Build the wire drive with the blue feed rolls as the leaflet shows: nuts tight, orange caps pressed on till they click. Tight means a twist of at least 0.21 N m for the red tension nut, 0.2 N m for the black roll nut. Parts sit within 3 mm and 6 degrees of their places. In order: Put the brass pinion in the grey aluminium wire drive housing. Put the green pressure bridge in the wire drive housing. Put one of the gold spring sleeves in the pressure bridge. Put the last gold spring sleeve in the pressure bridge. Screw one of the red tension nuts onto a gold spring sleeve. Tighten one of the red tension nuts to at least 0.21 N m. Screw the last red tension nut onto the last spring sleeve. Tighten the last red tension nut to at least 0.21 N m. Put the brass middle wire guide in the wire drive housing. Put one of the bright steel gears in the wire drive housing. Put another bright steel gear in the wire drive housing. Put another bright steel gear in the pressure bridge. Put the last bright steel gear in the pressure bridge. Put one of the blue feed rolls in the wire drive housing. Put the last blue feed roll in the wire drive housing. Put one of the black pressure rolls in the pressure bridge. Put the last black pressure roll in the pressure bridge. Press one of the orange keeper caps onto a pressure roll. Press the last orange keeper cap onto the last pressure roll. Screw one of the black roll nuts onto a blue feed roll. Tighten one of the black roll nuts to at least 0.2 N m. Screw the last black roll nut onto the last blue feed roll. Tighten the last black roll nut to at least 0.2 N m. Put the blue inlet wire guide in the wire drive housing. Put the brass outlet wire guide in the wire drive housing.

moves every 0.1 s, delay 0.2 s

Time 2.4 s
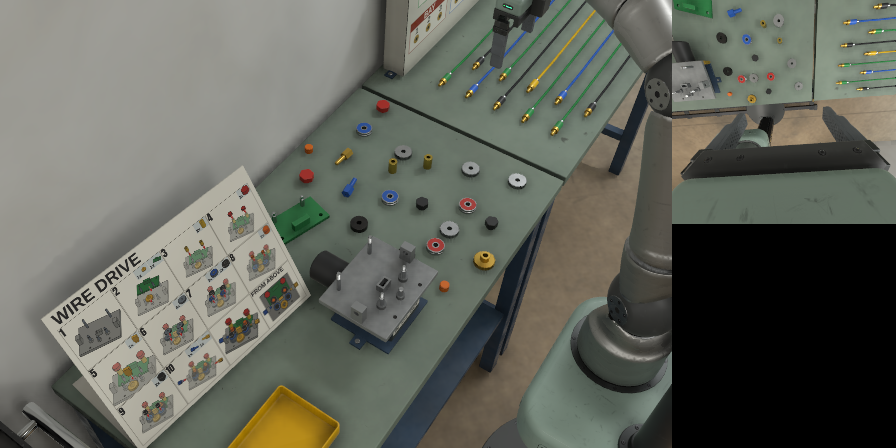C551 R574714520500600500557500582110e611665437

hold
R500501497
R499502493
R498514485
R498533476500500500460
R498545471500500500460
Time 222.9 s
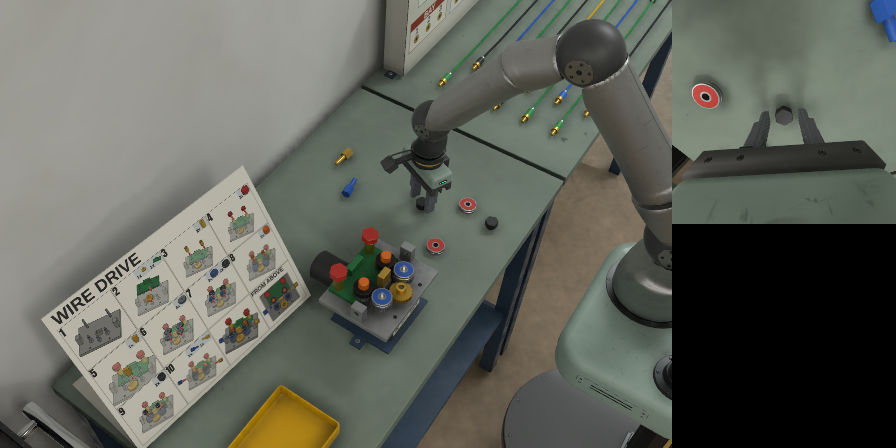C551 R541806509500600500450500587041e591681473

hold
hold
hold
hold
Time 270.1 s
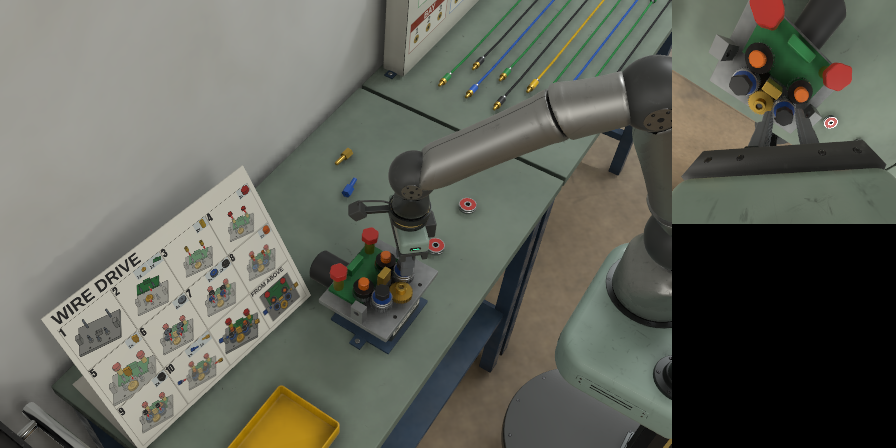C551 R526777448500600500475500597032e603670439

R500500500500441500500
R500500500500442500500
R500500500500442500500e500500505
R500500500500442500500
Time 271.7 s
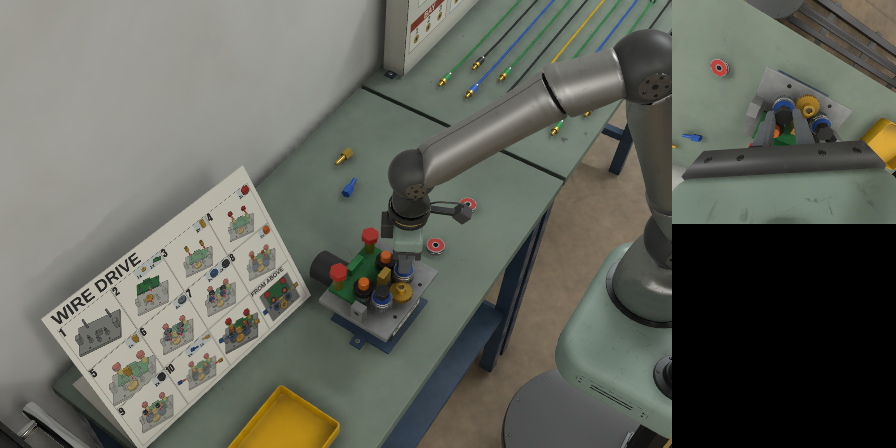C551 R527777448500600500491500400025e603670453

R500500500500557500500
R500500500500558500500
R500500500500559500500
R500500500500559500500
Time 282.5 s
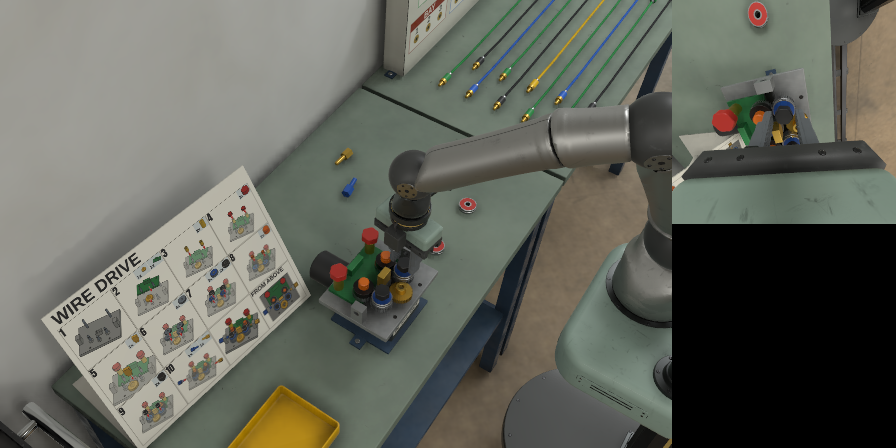C551 R527777448500600500580500440032e602673425

R500500500500442500500e501497511
R500500500500442500500
R500500500500442500500
R500500501500442500500
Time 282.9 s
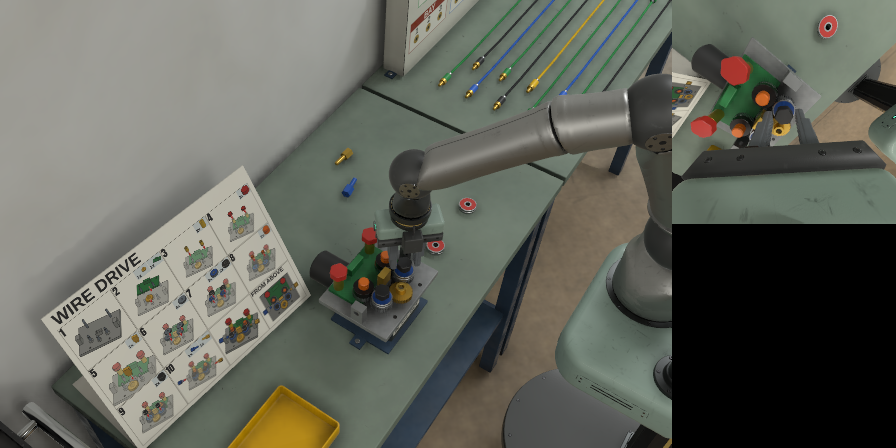C551 R527777448500600500597500525032e602671431

R500500500500442500500
R500500500500441499500
R500500500500441499500
R500500500500442500500e501499507
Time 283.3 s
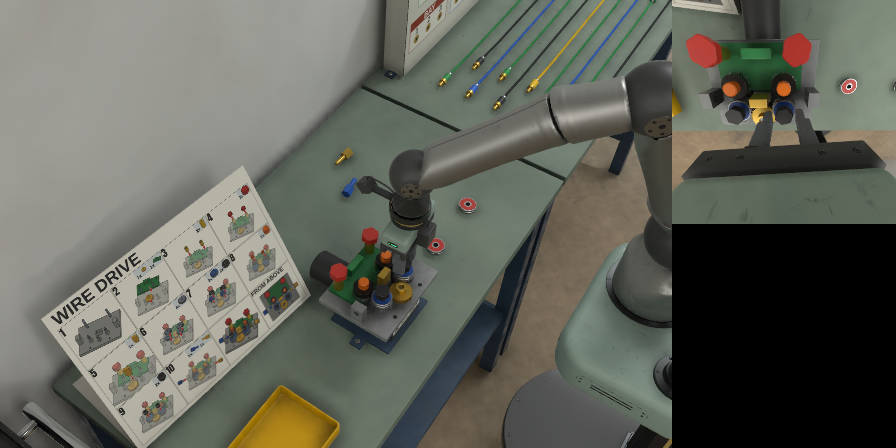C551 R527777448500600500541500591032e603670437

R500499500500442501500
R500500499500442500500
R500500500500442500500
R500500500500442500500
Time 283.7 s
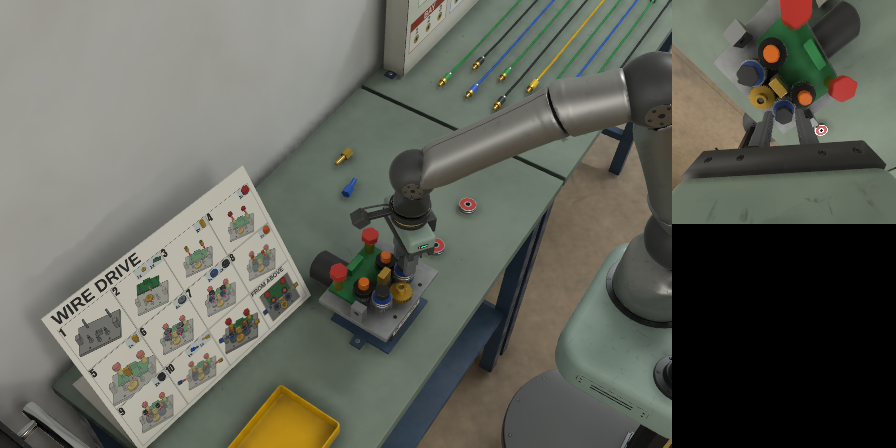C551 R527777448500600500454500589032e603670441

R500500500500442500500
R500500500500442500500
R500500500500442500500
R500500500500442500500e500500505
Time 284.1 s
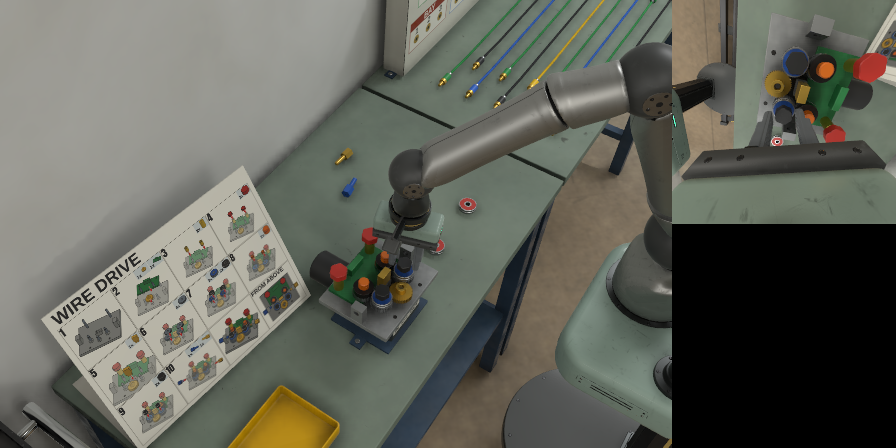C551 R526777448500600500402500520032e603670445

R500500500500442500500
R500500500500441500500
R500500501500441500500
R500500500500442500500
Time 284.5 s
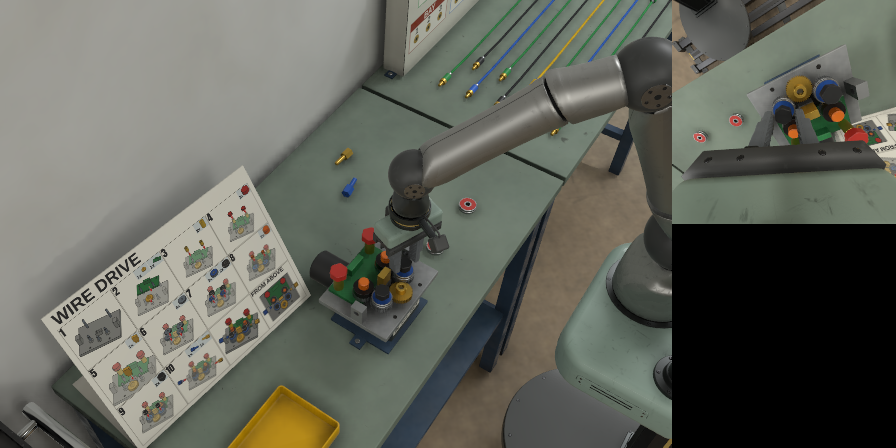C551 R527777448500600500423500436032e603670448

R500500500500451500468
R500500500500474500500
hold
hold
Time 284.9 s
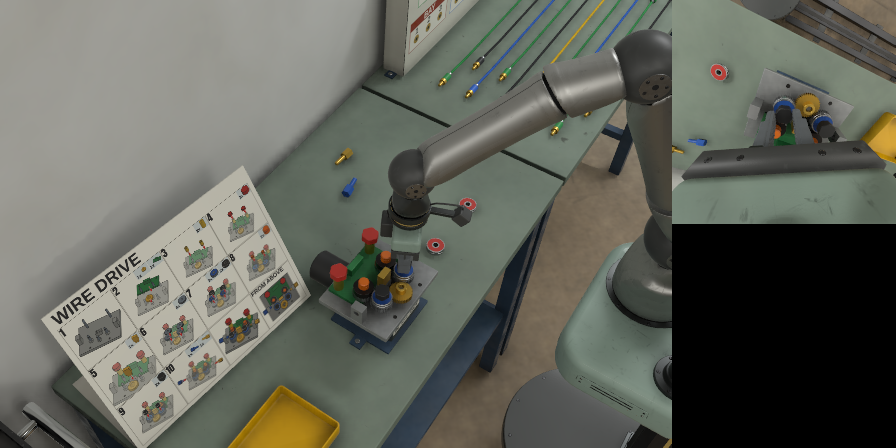C551 R527777448500600500490500400024e603670453

R500500500500509500500
R500500500500532500500
R500500500500551500500
R500500500500558500500e501499488
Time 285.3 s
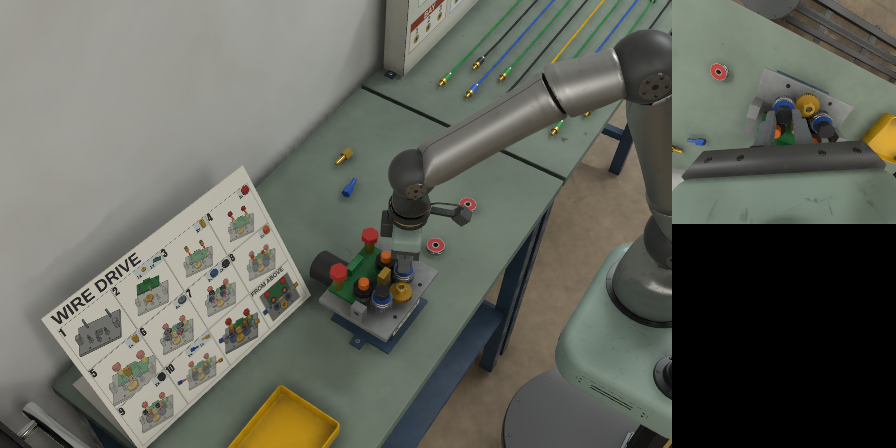C551 R527777448500600500480500402023e603670453

R500500500500558500500
R500500500500558500500
R500500500500559500500
R500500500500558500500
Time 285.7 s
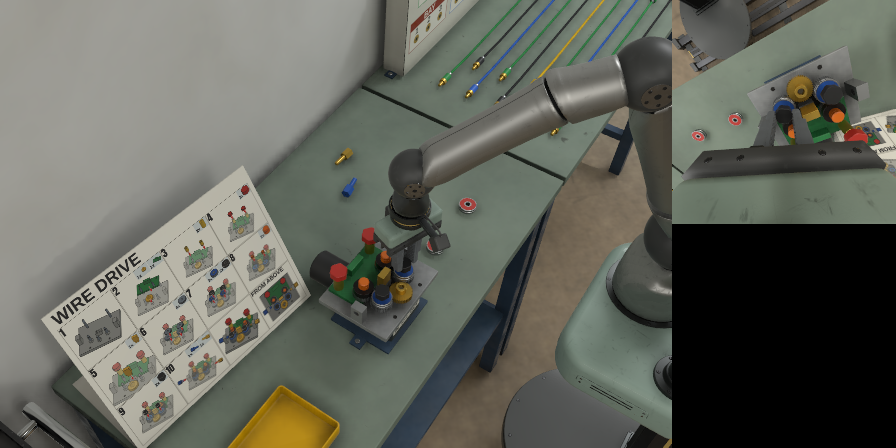C551 R527777448500600500412500453023e603670448

R500500500500558500500
R500500500500559500500
R500500500500559500500
R500500500500558500500e499501488
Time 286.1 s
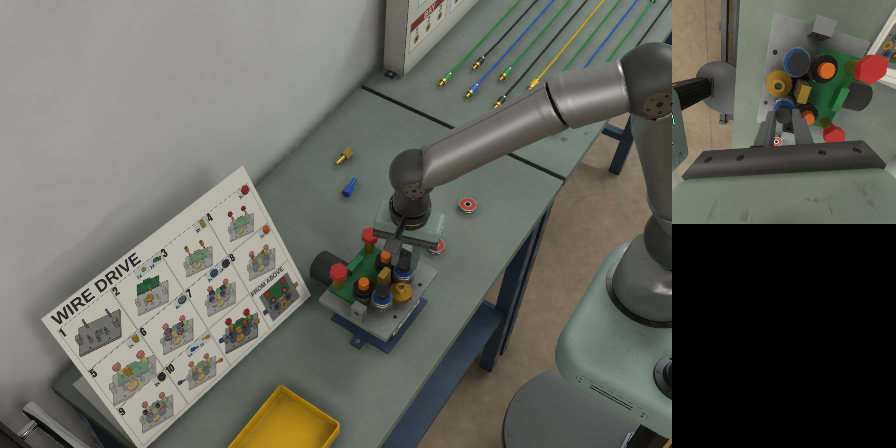C551 R527777448500600500408500539023e603670445

R500500500500558500500
R500500500500558500500
R500500500500558500500
R500500500500559500500
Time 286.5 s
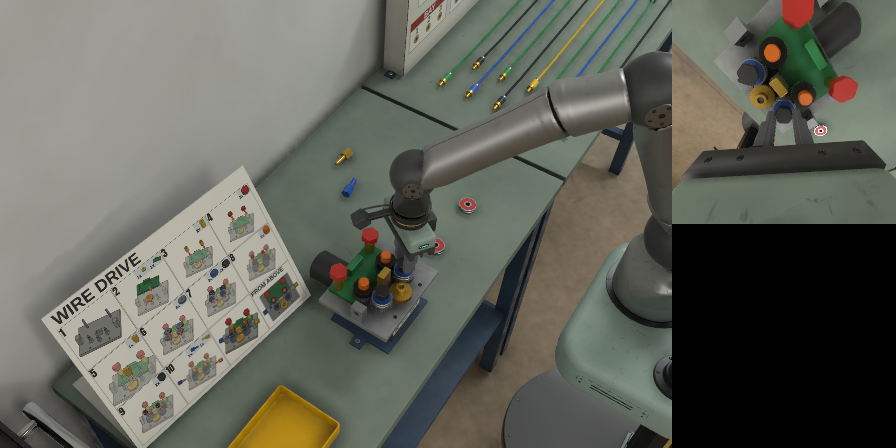C551 R527777448500600500473500596023e603670441

R500500500500559500500
R500500500500558500500e498502487
R500500500500558500500
R500500500500559500500
